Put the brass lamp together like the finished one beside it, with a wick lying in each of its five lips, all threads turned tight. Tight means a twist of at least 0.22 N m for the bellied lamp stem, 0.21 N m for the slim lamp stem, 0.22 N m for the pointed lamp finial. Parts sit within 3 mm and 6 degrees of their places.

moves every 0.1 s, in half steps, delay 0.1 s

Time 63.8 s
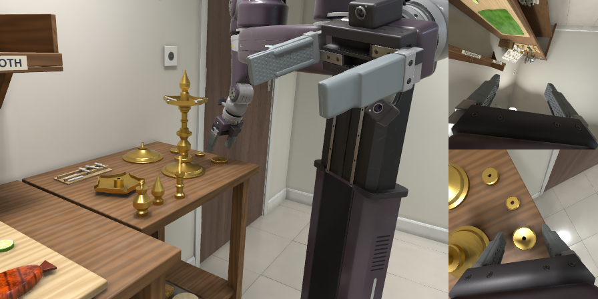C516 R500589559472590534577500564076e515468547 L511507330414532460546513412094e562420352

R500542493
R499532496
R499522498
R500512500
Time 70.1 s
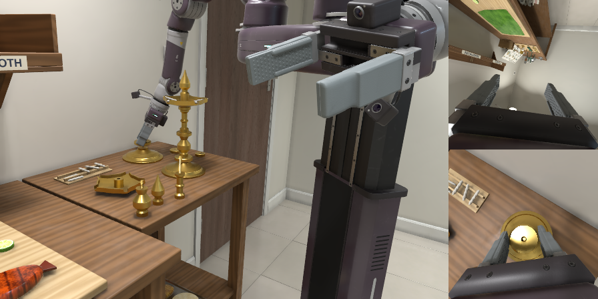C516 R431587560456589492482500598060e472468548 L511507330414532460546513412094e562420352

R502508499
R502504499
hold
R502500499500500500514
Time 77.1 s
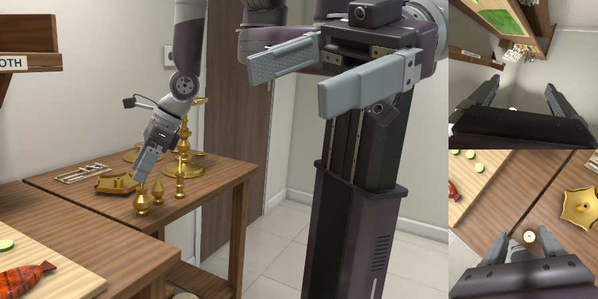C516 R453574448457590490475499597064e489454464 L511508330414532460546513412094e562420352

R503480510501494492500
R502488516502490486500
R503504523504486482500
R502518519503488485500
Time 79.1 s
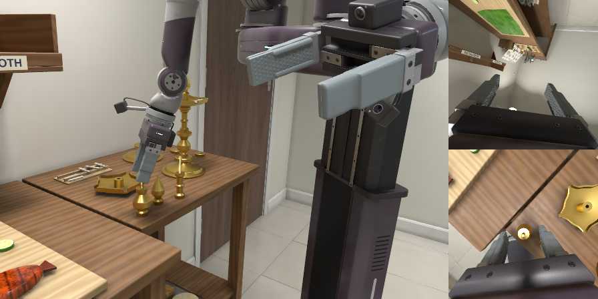C516 R454576451471595489465500594064e486454468 L511508329414532460546513412094e562420352

R501514502
R500532500
R500542500
R500546500
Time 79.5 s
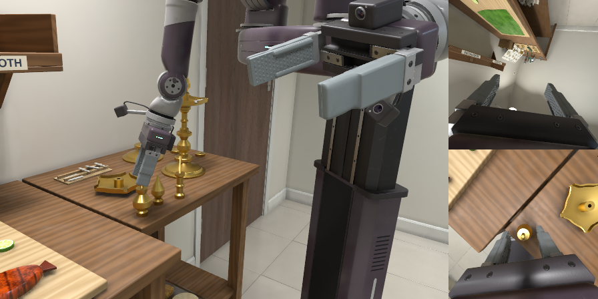C516 R454580451471595489465500594054e485457468 L511508330414532460546513412094e562420352

R502548499
R503548500
R501542502
R500536503
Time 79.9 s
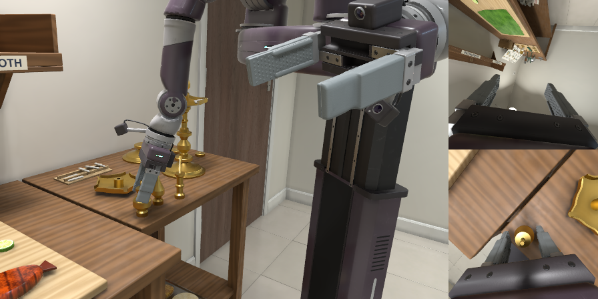C516 R454590451471595489465500594054e485467467 L511508329414532460546513412094e562420352

R500526503
R501518502
hold
hold
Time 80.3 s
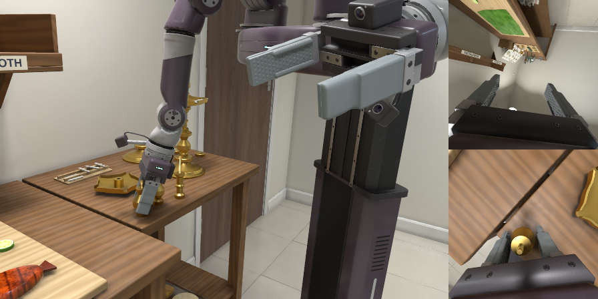C516 R454596451471595489465500594054e485474467 L511508329414532460546513412094e562420352

hold
hold
R500500503500498500460
R500500503500498500460
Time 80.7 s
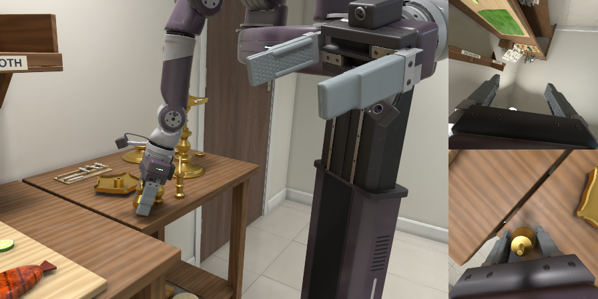C516 R454596451471595489465500594053e485474467 L511508329414532460546513412094e562420352

R501500502500500500460
R501500502500500500490
R501500502500500500490
R501500502500500500490
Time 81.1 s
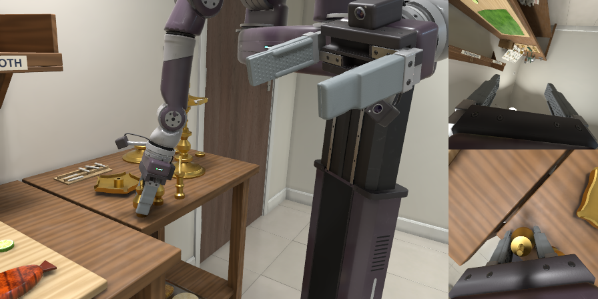C516 R454597451471595489465500594043e485474467 L511508330414532460546513412094e562420352

hold
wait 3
R501468502
R500436503
R497404502
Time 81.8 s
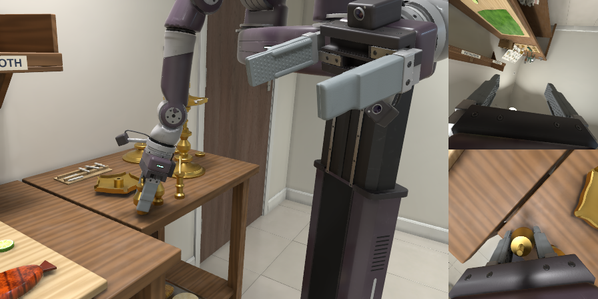C516 R454593451471595489465500594043e485472467 L511508329414532460546513412094e562420352

R499388508
R494382515
R487384523500498500500
R477390533
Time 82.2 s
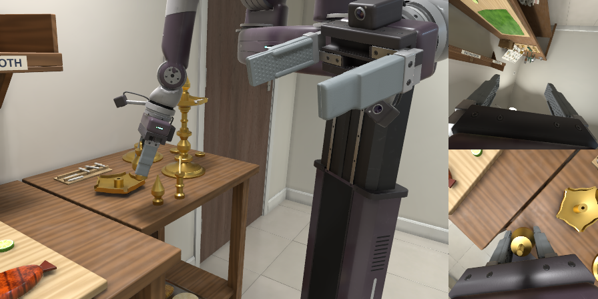C516 R453570452471595488464500593043e487451469 L511508329414532460546513412094e562420352

R469394541
R458408557e503428550
R449424572e511450557
R443446584501500502500e504472555
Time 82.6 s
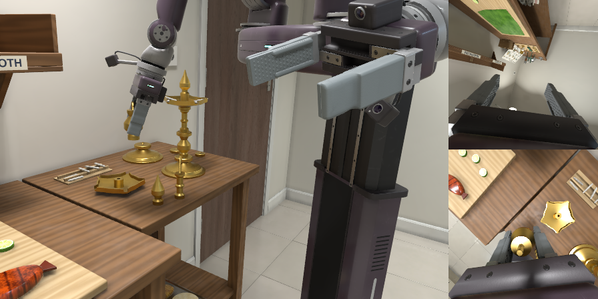C516 R446550462471595488463501593043e490433479 L511508330414532460546513412094e562420351

R438464590501498502500e486486548
R434480595e471500547 Le501498502
R432492599e460504546
R439498605e456510548 Le500500497
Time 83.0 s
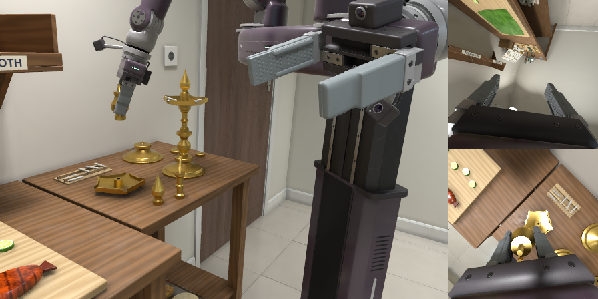C516 R436544477472595487462501593043e489430490 L511508330414532460546513412094e562420352

R448500610501500502500e456506554
R462500615e465506560
R473500619502500503500e481512560 Le500500497
R489500621
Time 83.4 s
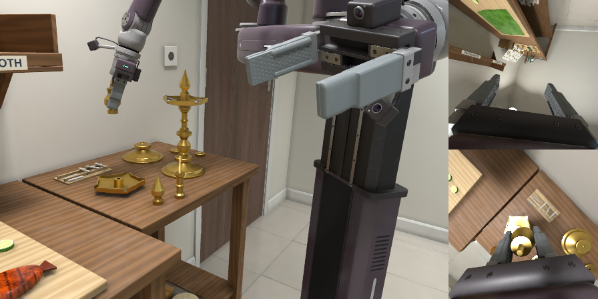C516 R425545499472595487462502592043e480432501 L511508330414532460546513412094e562420351

R502500622503498500500
R515500619
R527500618
R537502615
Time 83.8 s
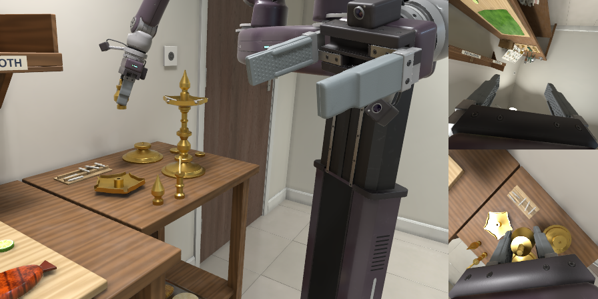C516 R426546526471595487461501592043e480435514 L511508330414532460546513412094e562420351

R543504613
R545516609503500500500
R543528606
R540548598
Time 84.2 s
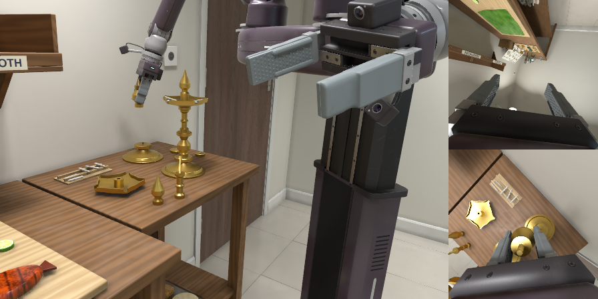C516 R434549548471595487460501592043e484439526 L511508330414532460546513412094e562420351

R534566584503498500500
R526586563
R518598544
R510590523
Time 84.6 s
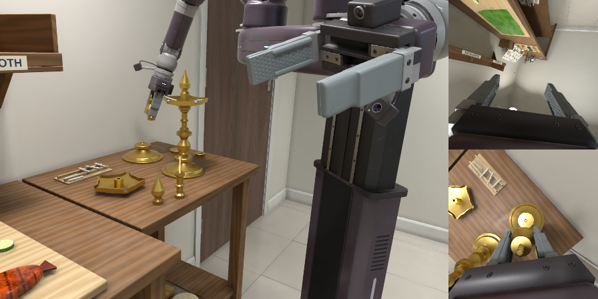C516 R441565563471595486459501591043e485452538 L511507330414532460546513412094e562420351

R504570509
R502538503
hold
hold
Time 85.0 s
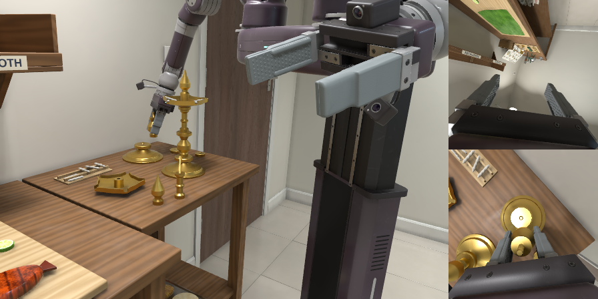C516 R441578565471595487459500591043e484466541 L511507330414532460546513412094e562420351

R502494499500500500500
hold
hold
hold
hold
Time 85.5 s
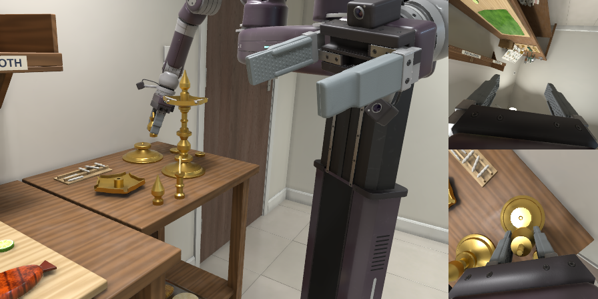C516 R442577565471595487459500591043e484466541 L511507330414532460546513412094e562420351

hold
R503496498
hold
R500496497
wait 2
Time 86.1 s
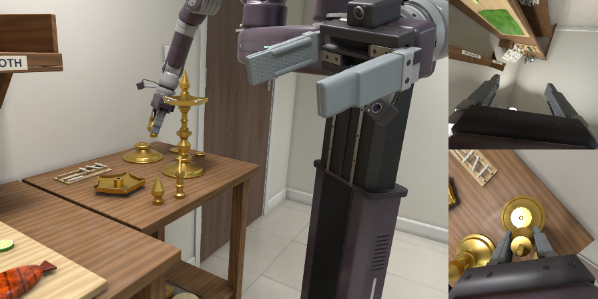C516 R442578565471595487459500591043e484466541 L511507330414532460546513412094e562420351

R490496493
R475496487
R467498483
R468502481
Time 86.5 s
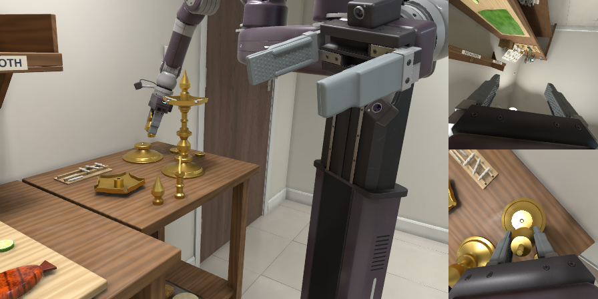C516 R440577564471595487459500591043e482466540 L511507330414532460546513412094e562420351

R473504485
R484508489
R491508494
R498510497
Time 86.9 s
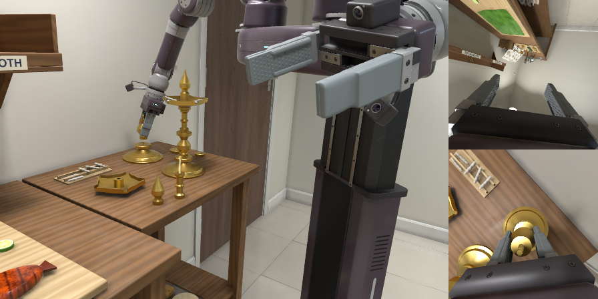C516 R434579561472595487459500591043e479468539 L511508330414532460546513412094e562420351

R499510498
R502512499
hold
Re508512497 Le498498507
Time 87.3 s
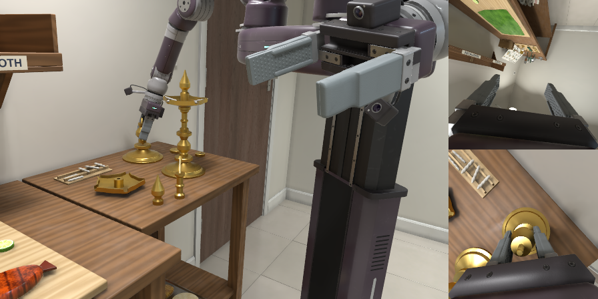C516 R432582560471595488459500591043e478471539 L511507330414532460546513412094e562420351

hold
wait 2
R502496499
hold
hold
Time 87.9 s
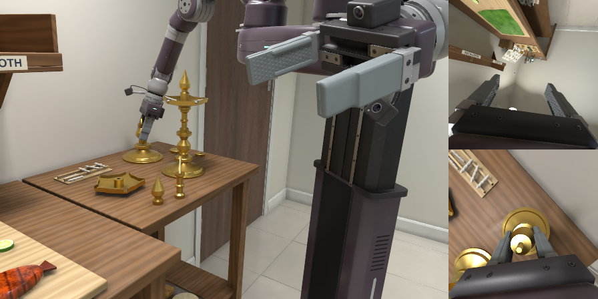C516 R433582560471595487459500591043e479471538 L511507330414532460546513412094e562420352

hold
R502498499500500500515
hold
hold
R500498500
